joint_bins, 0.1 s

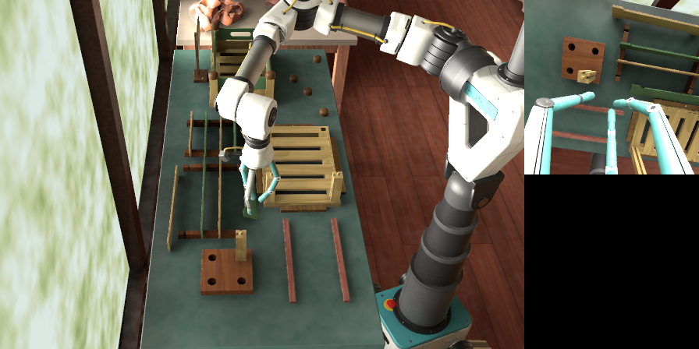R joints 105 40 -115 90 -79 75 -5, 550 -163 171, 0 0 -100, -63 -78 0, 31, tips 0 -44 199, 9 5 200, -10 5 200. Torso joints 416. Base. Camera 949 829 1328, -27 -65 -71, -93 36 2

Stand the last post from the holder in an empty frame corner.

129 123 126 124 131 127 153 46 128 128 128 128 128 128 128 128 128 127 128 128 128
